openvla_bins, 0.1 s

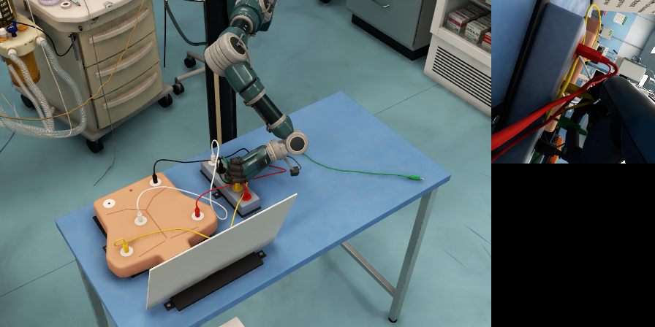R -59 20 1802, -88 1 48, -35 66 -66, 0, tips 17 36 106, 19 57 109, 7 45 63, -10 43 56, -22 42 51. Base. Camera 1340, -1 -72 -69

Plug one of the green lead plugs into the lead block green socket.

128 129 129 128 128 128 0 128 128 128 128 128 128 128 128 128 128 128 128 128 128 128 128 128 128
